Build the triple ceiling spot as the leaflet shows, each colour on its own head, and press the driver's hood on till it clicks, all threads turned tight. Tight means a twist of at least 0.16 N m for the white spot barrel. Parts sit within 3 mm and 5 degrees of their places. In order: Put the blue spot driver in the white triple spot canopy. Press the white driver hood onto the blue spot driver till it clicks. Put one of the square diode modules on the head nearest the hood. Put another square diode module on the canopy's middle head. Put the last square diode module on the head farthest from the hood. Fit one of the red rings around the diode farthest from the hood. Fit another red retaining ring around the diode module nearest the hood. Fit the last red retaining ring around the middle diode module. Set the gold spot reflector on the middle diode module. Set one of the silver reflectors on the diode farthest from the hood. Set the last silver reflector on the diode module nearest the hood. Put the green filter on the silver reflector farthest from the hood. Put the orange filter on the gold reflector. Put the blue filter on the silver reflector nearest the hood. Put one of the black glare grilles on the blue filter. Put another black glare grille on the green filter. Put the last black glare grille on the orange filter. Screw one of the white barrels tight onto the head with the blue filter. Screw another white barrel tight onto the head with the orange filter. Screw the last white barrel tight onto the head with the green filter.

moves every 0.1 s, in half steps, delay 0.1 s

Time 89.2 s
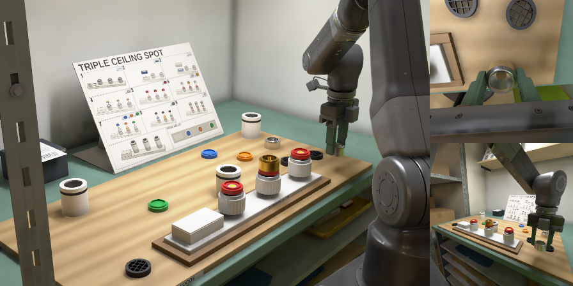C521 R576625568500600500566500575043e574503501

R443448445
R441452441
R441454441
R440456443
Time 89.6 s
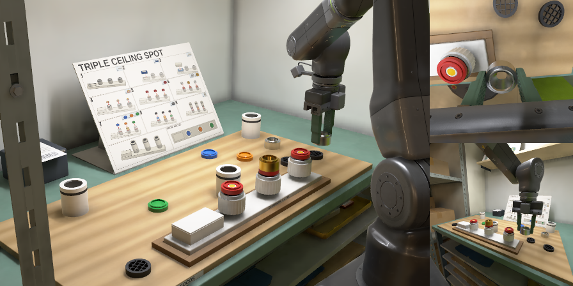C521 R563614556500600500566499575043e572496486

R447464448
R453472455
R467486468
R478500479
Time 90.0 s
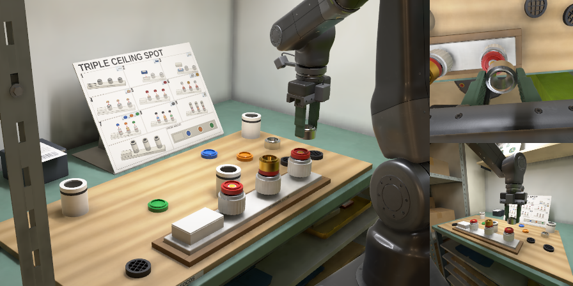C521 R553609547500600500566500575043e572493476

R490504490
hold
hold
hold
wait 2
